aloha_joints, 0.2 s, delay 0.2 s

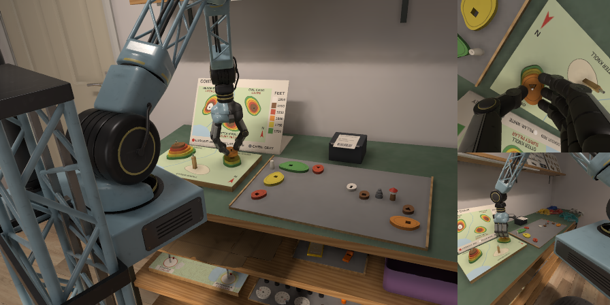R joints -13 43 21 105 -25 36 -96, 631 313 94, 0 0 -100, -82 58 0, 24, tips 0 -23 176, 30 17 178, 0 24 178, -30 20 179. Torso joints 566. Base. Camera -219 -661 661, 59 69 -42, 73 -68 -9
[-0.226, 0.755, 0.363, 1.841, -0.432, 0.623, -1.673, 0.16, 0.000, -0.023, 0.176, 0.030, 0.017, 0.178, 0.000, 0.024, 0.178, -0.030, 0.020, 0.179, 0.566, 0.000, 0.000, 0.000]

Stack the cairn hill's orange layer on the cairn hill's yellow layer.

[-0.231, 0.769, 0.356, 1.840, -0.439, 0.609, -1.667, 0.06, 0.000, -0.015, 0.173, 0.030, 0.011, 0.176, 0.000, 0.022, 0.177, -0.030, 0.014, 0.176, 0.566, 0.000, 0.000, 0.000]
